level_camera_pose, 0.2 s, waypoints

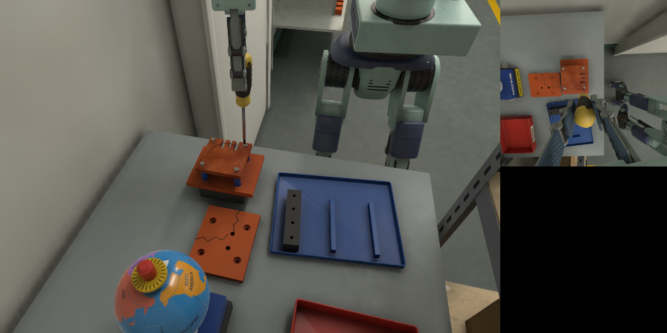R -29 316 498, -1 100 -1, 2 1 100, 32. Base. Camera 589, -2 75 66, 100 3 0
R493579375499600499502501600032 B500500500

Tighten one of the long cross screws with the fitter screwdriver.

R493579374499600500459500591023
